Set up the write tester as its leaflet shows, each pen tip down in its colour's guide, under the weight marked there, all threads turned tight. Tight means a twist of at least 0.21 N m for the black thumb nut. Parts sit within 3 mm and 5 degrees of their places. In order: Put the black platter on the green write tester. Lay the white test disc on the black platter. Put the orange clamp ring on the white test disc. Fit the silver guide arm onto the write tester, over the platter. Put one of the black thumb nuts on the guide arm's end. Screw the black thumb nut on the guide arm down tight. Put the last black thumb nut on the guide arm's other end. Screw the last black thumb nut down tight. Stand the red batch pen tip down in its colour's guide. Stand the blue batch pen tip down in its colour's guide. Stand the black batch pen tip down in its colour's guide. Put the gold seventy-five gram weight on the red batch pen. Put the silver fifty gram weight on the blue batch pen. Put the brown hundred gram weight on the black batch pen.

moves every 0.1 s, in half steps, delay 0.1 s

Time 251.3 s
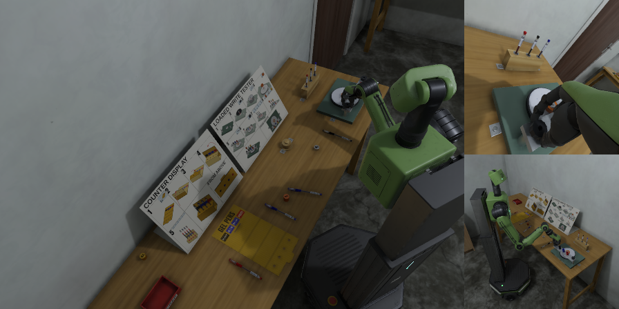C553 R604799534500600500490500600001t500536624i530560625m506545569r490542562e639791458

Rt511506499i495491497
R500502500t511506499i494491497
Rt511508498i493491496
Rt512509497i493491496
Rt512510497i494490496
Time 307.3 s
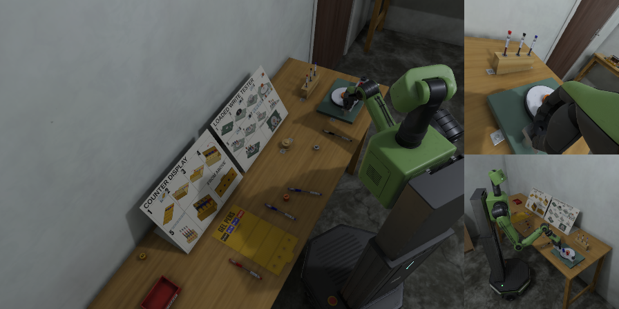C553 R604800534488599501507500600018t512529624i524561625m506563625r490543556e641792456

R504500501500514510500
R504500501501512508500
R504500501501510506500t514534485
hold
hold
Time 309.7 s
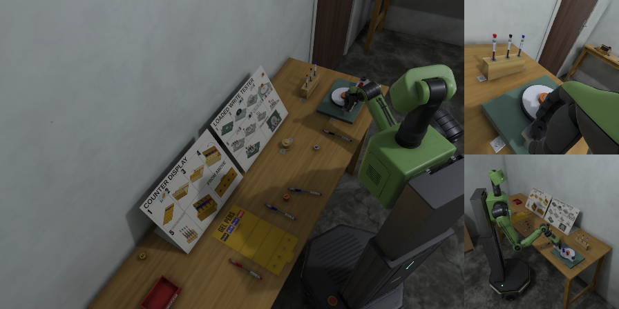C553 R604800534480598504518500598042t515519624i524574625m506578625r490540566e643793455

R500496500500498498500m499503500
R500488500501494496500
R498478502501490492500m500500501
R498470502500486488500m500498501
R498468500500484486500m501495500
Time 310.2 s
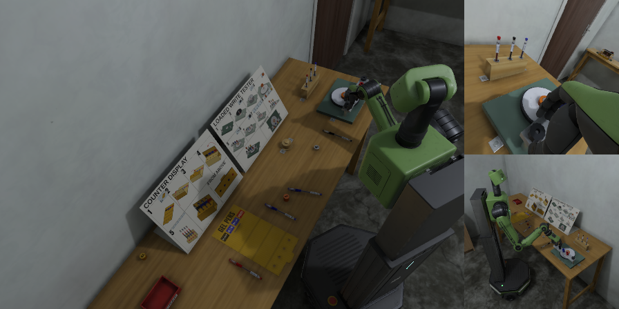C553 R604797534484599503512499599045t515518624i524575625m506581626r490540566e642792456

R496468499500482486500m500495500
R496468499498482486500
R498468502498484486500m500498500
R498472502498486488500
R498478500499488492500
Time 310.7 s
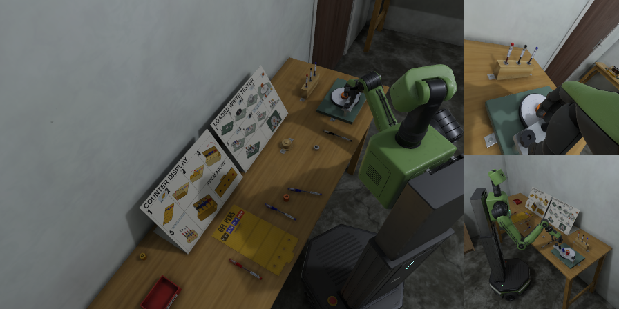C553 R604789534496600501497499600042t515518624i524575625m506576626r490540566e638789462

R498484500499492494500
hold
hold
hold
R488488510500496500500t500505500i500495500m500494500
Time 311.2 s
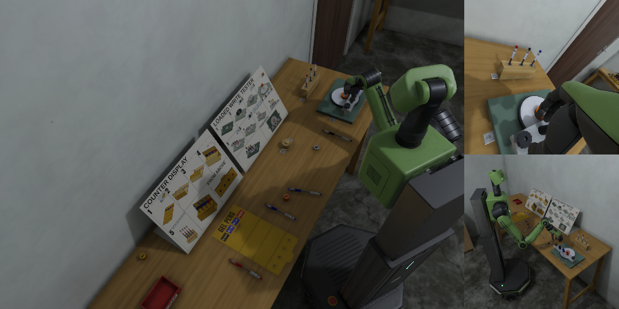C553 R604786534500600500492500600042t515518624i524575625m506575626r490540566e636787465

R476474522500492500500
R461462540500488500500i500495500
R449460554500486500500
R437466565500482500500t501511498i499494499m500494498r500500498
R430478572502480500500t500502500i500498500m500498500r500500501
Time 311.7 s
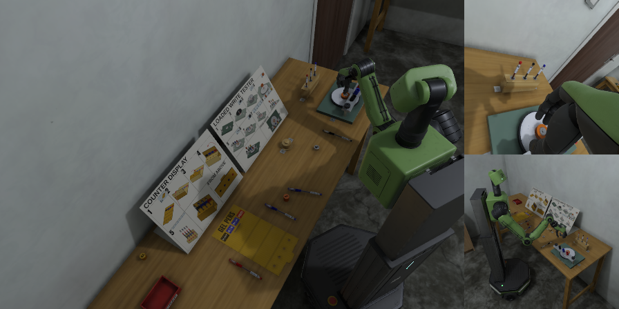C553 R596779544500600499483501599031t515523624i524569625m506569625r490540566e628781473

R428490571502482500500t501509498i500496499m500496498r500500499
R428496569502484500500t500496501i501503500m500503501r500500501
R435500564502486500500
R437500561502488500500
R442500557502490500500
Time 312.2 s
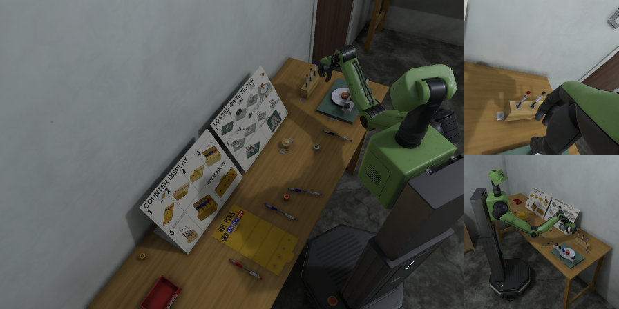C553 R579777560500600499469501595027t515526624i524568625m506568625r490540566e615768483

R447500554502490500500
R452502549502492500500
R456500544502494500500
R464500537502496500500
R471500530502496500500
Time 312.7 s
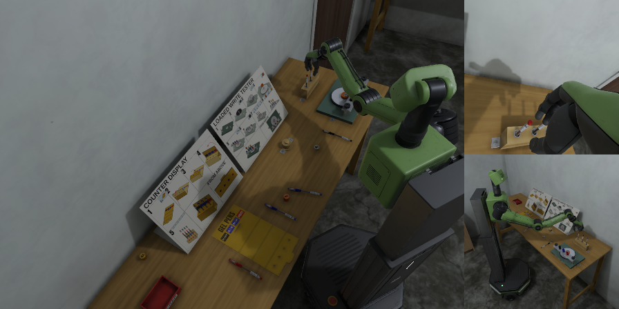C553 R565777575500600499460501592029t515524624i524569625m506569625r490540566e607752490

R480502521
R488500512
R495500505
hold
R500500500500500500500
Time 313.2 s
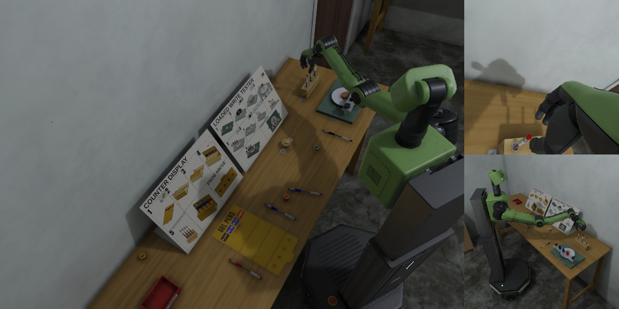C553 R561777579500600500459500591030t515524624i524569625m506569625r490540566e604743493

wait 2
R500518500
R500536500
R500546498
R500544498
R500540500
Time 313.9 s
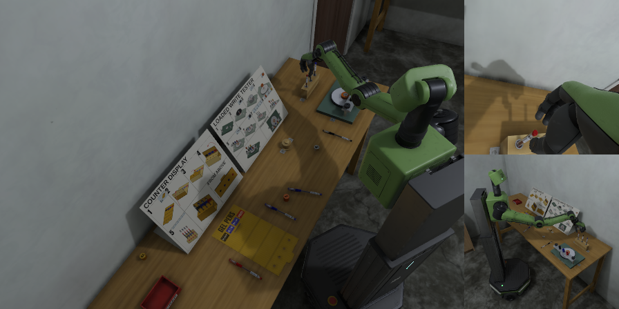C553 R561784579500600500459500591030t515524624i524569625m506569625r490540566e605745492

R500532500
R500518500
hold
hold
Rt500505500i500497500m500495500
Rt500506500i500496500
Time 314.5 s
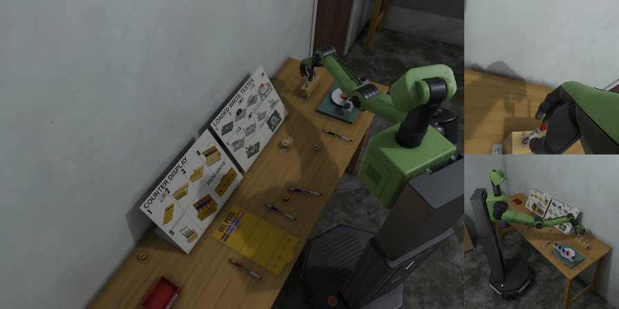C553 R561789579500600500459500591030t515524624i524569625m506569625r490540566e605747492

Rm500494500
Rt500505500i500496500m500494500
Ri500496500m500495500
Rt500504500i500496500m500494500
Rt500504500i500496500m500494500
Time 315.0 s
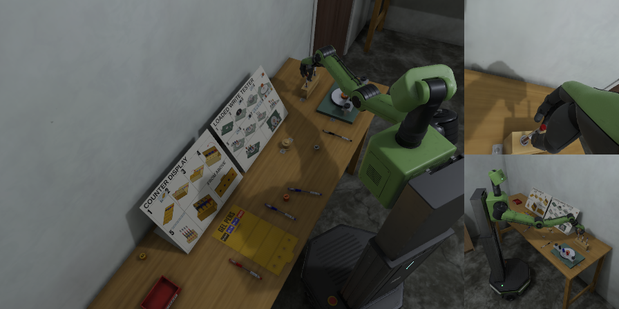C553 R561789579500600500459500591015t515532624i524563625m506560626r490540566e605747492

Rt500504500i500496500m500494500
Rt500504500i500496500m500494499
Rt499505500i500496500
Rt499505500i500496500
Rt499500500m500499500
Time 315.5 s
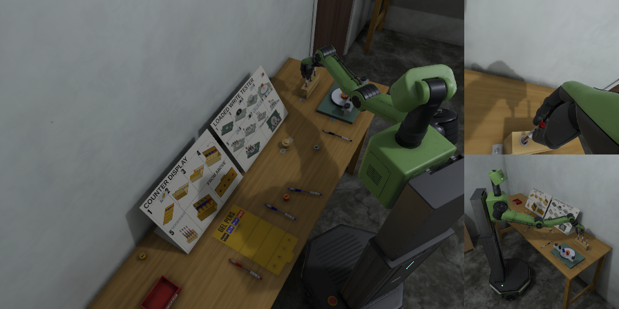C553 R561789579500600500459500591002t515537625i524558625m506552625r490540566e605747492

Rt501504498i499498499m500499499r500500499
Rr500500497
Rt502506498i499498499m500498499
Rt501505499i499497499m500498500r500500497
Ri499496499r500501498
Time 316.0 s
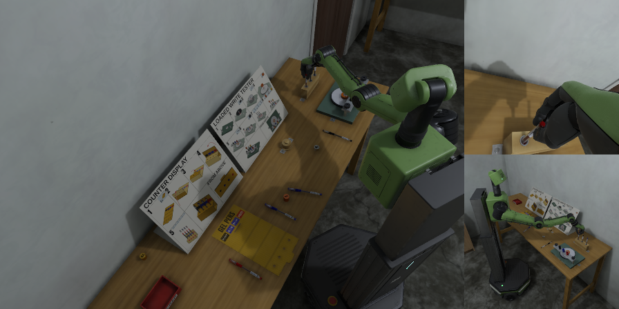C553 R561789579500600500459500591000t515539624i524557625m506550624r490540563e605747492

Rr500501498
hold
R500498500
R500482500
R500462500
R500446500
